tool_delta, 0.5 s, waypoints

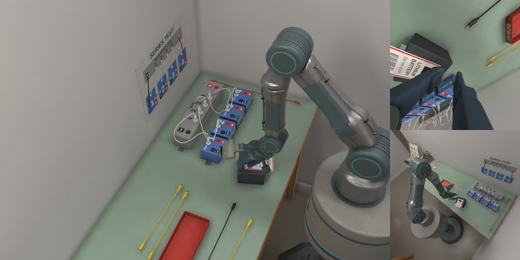R 91 1311 970, -43 87 25, -89 -38 -24, 26. Camera 1447, -5 75 66, 100 7 0

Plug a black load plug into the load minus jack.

R611527519512507574500
